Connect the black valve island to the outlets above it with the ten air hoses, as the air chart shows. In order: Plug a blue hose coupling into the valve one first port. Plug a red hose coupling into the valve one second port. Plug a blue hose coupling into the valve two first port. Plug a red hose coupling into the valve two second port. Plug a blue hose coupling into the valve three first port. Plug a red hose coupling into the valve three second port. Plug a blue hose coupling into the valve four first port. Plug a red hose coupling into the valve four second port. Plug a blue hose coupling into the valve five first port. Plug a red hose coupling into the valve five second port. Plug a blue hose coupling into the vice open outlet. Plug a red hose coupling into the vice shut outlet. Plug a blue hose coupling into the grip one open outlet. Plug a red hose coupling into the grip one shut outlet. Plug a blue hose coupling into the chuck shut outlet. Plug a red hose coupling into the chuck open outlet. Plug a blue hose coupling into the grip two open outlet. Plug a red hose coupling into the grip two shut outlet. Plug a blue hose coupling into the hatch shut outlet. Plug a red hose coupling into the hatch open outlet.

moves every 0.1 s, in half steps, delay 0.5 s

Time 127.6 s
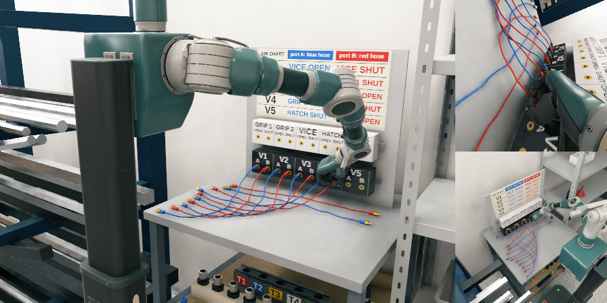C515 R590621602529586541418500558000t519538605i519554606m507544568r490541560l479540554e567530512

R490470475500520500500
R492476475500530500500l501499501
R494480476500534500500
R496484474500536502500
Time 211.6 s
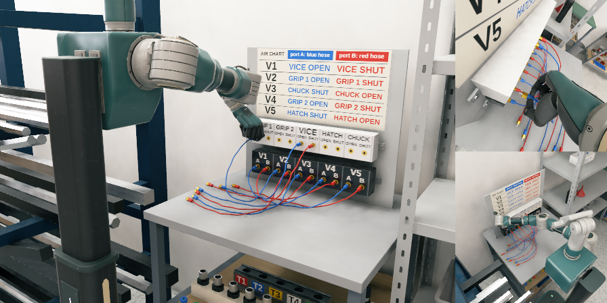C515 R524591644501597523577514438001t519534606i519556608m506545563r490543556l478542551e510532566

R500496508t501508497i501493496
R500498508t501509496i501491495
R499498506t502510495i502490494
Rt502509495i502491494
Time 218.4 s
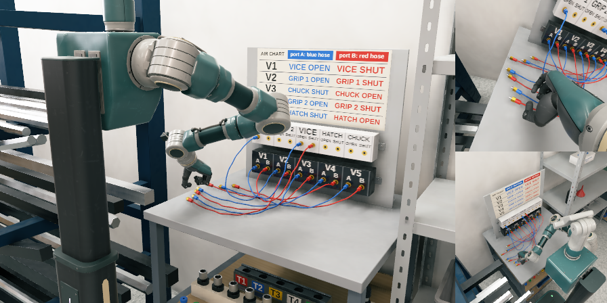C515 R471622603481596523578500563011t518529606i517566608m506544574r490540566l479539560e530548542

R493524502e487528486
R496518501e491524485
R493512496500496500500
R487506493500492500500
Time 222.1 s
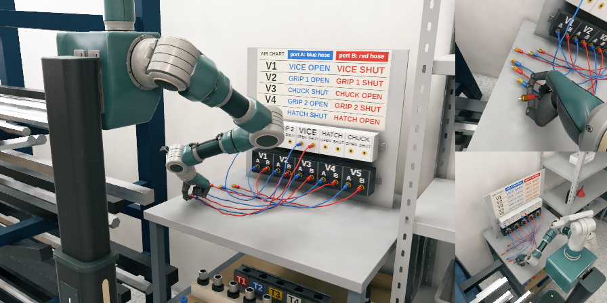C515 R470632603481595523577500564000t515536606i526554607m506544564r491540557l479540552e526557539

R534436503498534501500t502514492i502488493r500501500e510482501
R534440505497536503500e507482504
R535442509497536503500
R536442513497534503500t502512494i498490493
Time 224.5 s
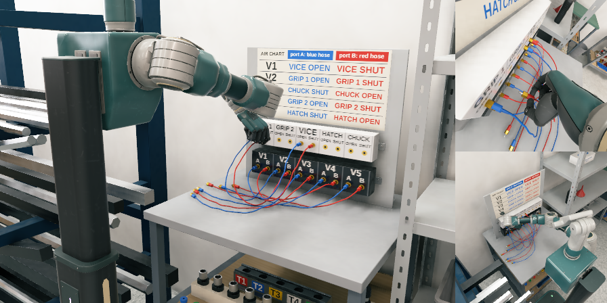C515 R527591631502597526579514441000t518535606i520556607m506545563r490544556l478542551e525539553

hold
hold
hold
hold
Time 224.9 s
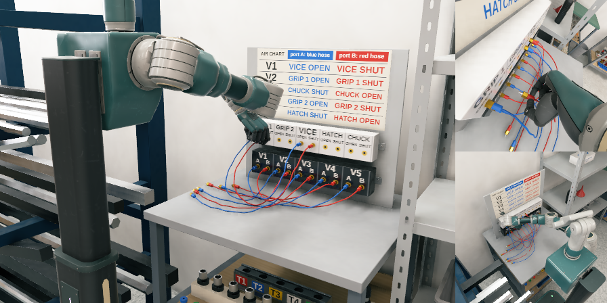C515 R527591631502596526580514441001t518535606i519556607m506545563r490544556l478542551e525539553

hold
hold
hold
hold
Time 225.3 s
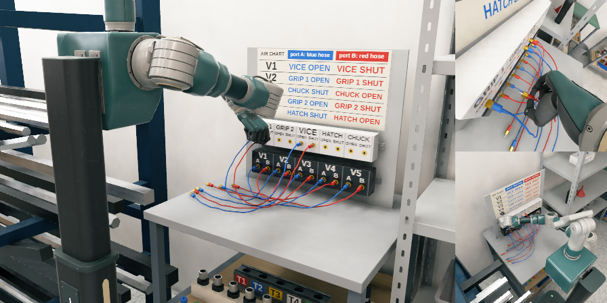C515 R527591631502596527580514441001t518535606i519556607m506545563r490544556l478542551e525539553

hold
hold
hold
hold
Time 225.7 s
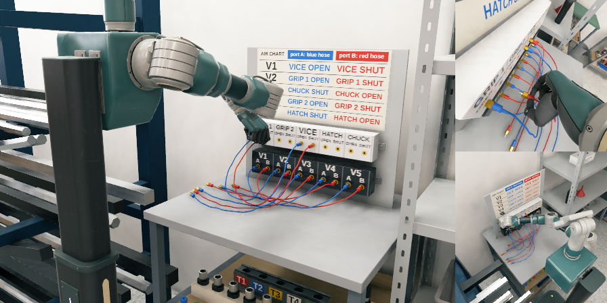C515 R527591631502596527580514441001t518535606i519556607m506545563r490544556l478542551e525539553

hold
hold
hold
hold
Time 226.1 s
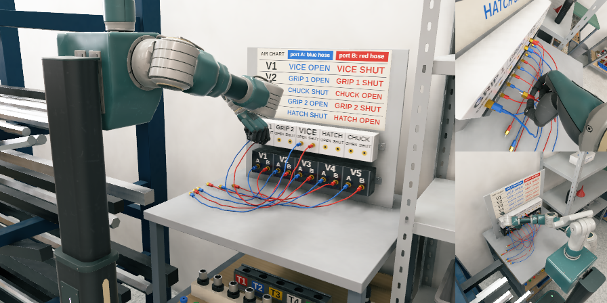C515 R527591631502596527580514441001t518535606i519556607m506545563r490544556l478542551e525539553

hold
hold
hold
hold
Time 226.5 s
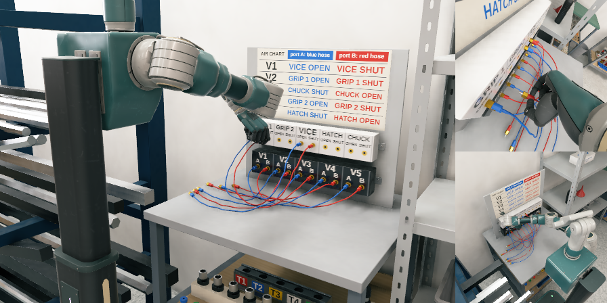C515 R527591631502596527580514441001t518535606i519556607m506545563r490544556l478542551e525539553

hold
hold
hold
hold
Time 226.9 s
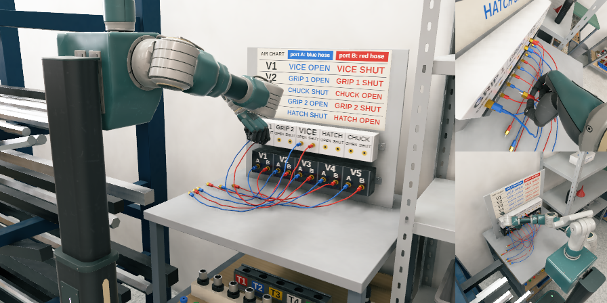C515 R527591631502596527580514441001t518535606i519556607m506545563r490544556l478542551e525539553

hold
hold
hold
hold
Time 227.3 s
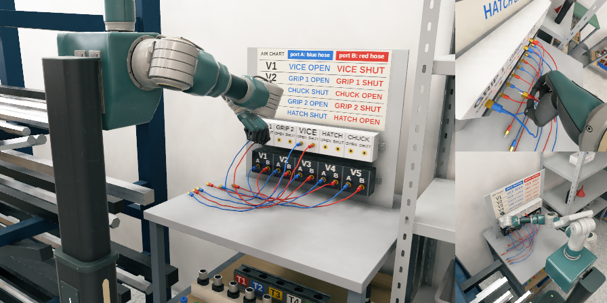C515 R527591631502596527580514441001t518535606i519556607m506545563r490544556l478542551e525539553

hold
hold
hold
hold
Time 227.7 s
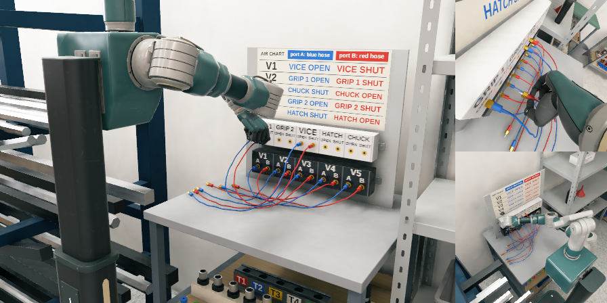C515 R527591631502596527580514441001t518535606i519556607m506545563r490544556l478542551e525539553

hold
hold
hold
hold
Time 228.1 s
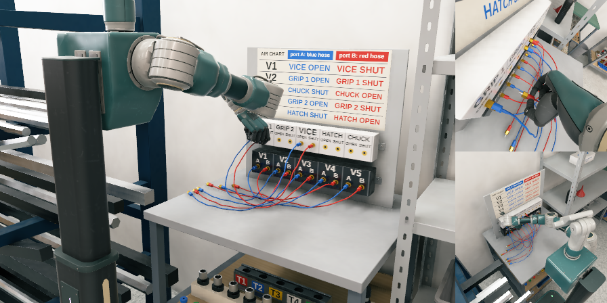C515 R527591631502596527580514441001t518535606i519556607m506545563r490544556l478542551e525539553

hold
hold
R507500514
R520500528502500499500
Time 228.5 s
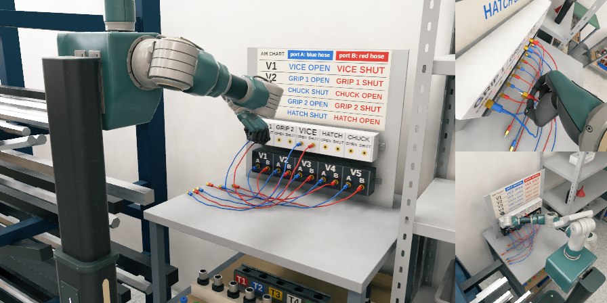C515 R527591631502596527580514441001t518535606i519556607m506545563r490544556l478542551e525539553

R524498535503500497500
R523498533t499506498i501494497
R513498522502500499500t500506497
R506498510t500506498
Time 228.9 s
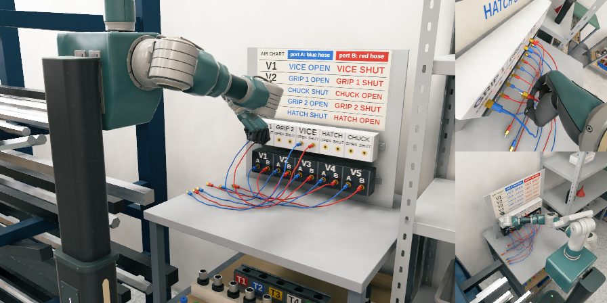C515 R528591631502596526580514441001t518535606i519556607m506545563r490544556l478542551e525539553

R503498505
R503498505
R502498507t501506497
R502498507
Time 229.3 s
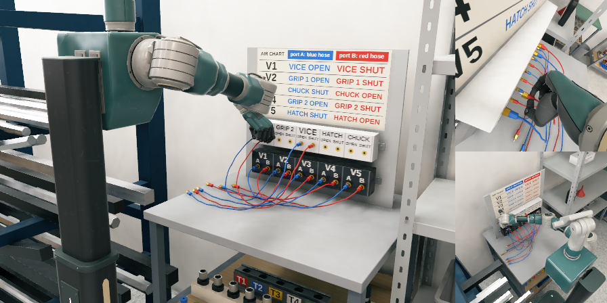C515 R533591639503596527580514441001t517535606i519556607m506545563r490544556l478542551e520537558

R500498506t501507496i501493496
R500498506t502509496i502491495
R500498506t502510495i502490494
Rt502511494i502489493
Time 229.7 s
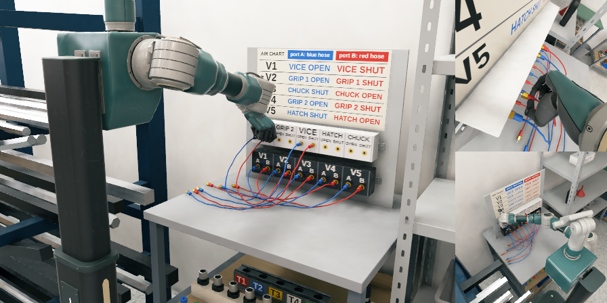C515 R534591640503596528580514441001t517535606i519556608m506545563r490544556l478542551e519537559

Rt503512494i503488493
R499498504t503513494i503487492
hold
hold
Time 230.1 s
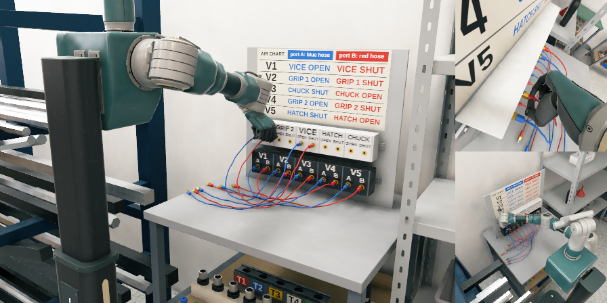C515 R535591641503596528580514441000t516535606i519556608m506545563r490544556l478542551e518536560

hold
hold
hold
hold
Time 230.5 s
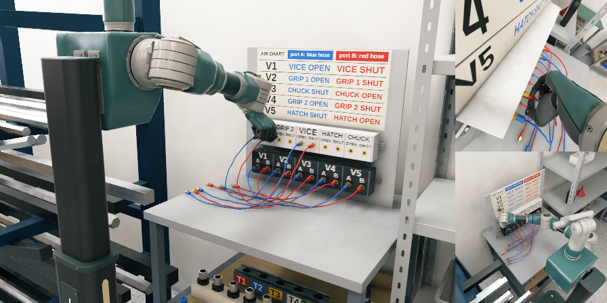C515 R535591641503596528580514441000t516536605i519556607m506545563r490544556l478542551e517536560

hold
hold
hold
R501498504
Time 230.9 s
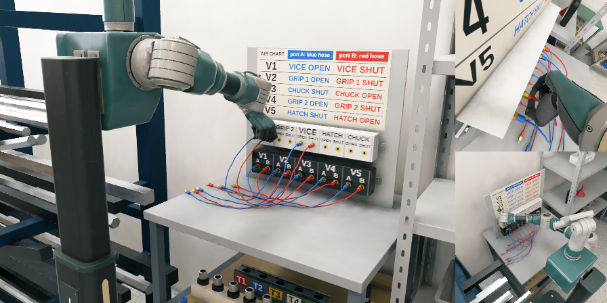C515 R535591641503596528580514441000t516536605i519556607m506545563r490544556l478542551e517536560

R502498507t504518489i504482487r500499500
R504498509t504521487i505480485
R505496512t505522487i505479485
R505496512
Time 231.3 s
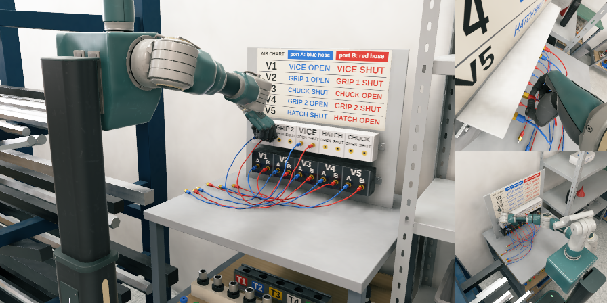C515 R535591641503596528580514441000t516536605i519556607m506545563r490544556l478542551e517536560

R505496514i505478484
R506496516
R508496517
hold
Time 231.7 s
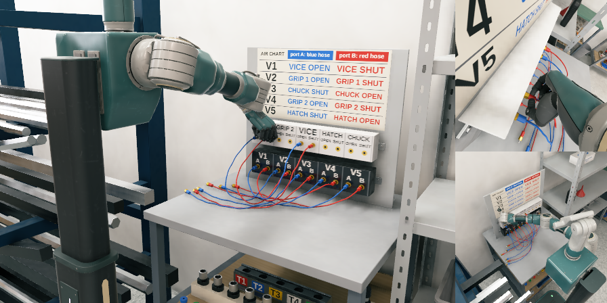C515 R535591642503596528580514441000t515536605i519557607m506545563r490543556l478542551e517536561

hold
hold
R501496504t503511494i502488493
R498496501t500501500i500499500e506492500
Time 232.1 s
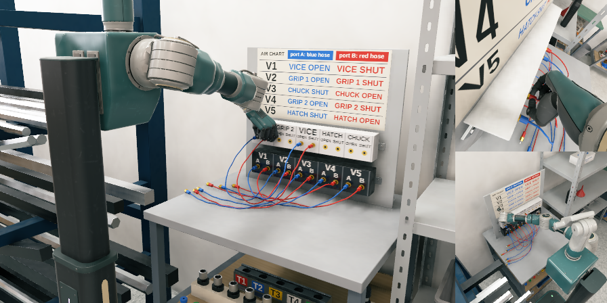C515 R536591643503596528580515441000t514537605i519557608m506545563r490543556l478542551e515535562

R498496501t499499500i498500500
R497496503t498498500i496501499
R491500494t500498500i499501499
R490498491t500497501i499502499
R490498491t501493500i498507499m500499504r500500503l500499503
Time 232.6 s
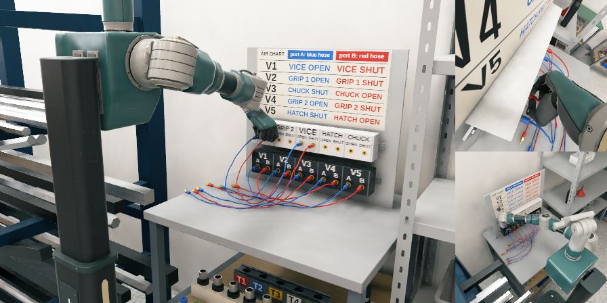C515 R536591643503596528579514441000t515537605i521557608m506545563r490543556l478542551e515535562

R492494492t502495500i498508499m500499506r500499504
R487480486t503497500i499505500m500500506r500498507l501498506
R478464480i500501500m500500506l501499503
R458452471500490498500i500499500m500500505r500500503
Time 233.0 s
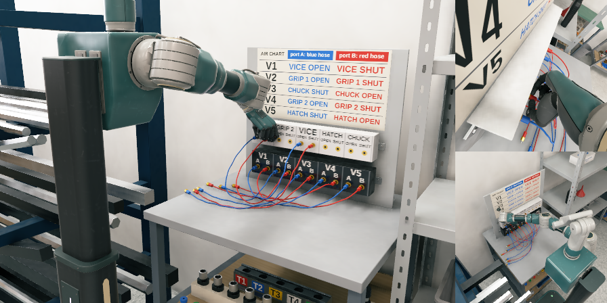C515 R536591643504596528580514441003t514534605i519559608m506545563r490543556l478542551e517535561

R439452464500478498500m500499504r500500502l500500502
R426464460499470496500i500499500r500500502
R419482461499466496500m500500501e525500475
R418500465499462496500r500500502l500500502
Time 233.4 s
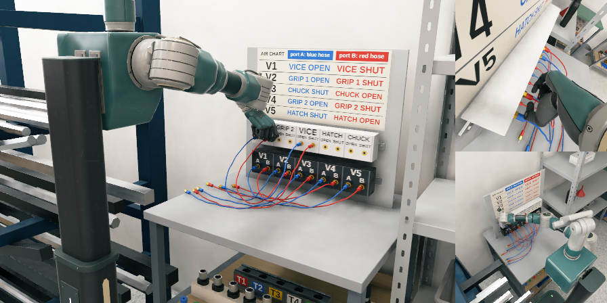C515 R534589641504596528580514441012t516529606i517567607m506544568r490541560l478540554e519535560

R421510470500462498500
R424518472500464498500
R428522475501464496500
R429528478499462496500e499510496
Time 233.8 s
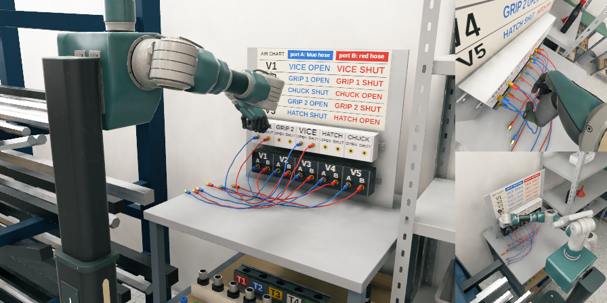C515 R523580634502596530587513453011t517528606i517566608m506543574r490541564l478539558e526534554

R431532480501462496500e499508498
R432536483501462496500
R436542486501464496500
R437546488501464496500
